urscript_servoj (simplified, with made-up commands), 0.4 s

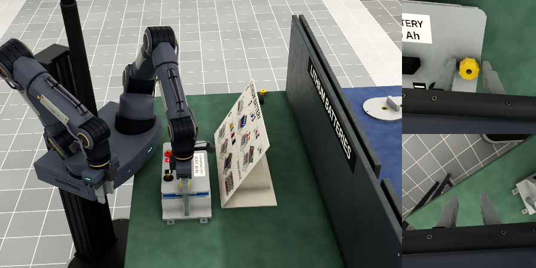R joints 23 -6 7 118 -21 64 -10, 305 -341 1095, 0 0 -100, -4 100 0, 33. L joints -46 55 -9 81 -10 58 -104, 436 -112 997, 0 0 -100, 49 -87 0, 40. Torso joints 584. Base. Camera 1061 -1100 2071, -40 70 -60, 88 47 -3
right: servoj([0.4049, -0.1121, 0.1266, 2.0644, -0.3624, 1.1152, -0.1681])
right: rq_move(178)
left: servoj([-0.8046, 0.9556, -0.1509, 1.4170, -0.1666, 1.0061, -1.8171])
left: rq_move(163)
set_torso([0.584])
set_base([0.000, 0.000, 0.0000])

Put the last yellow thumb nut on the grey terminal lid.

left: servoj([-0.8137, 0.9179, -0.1491, 1.4109, -0.1683, 1.0489, -1.8105])
set_base([0.000, 0.000, 0.0001])
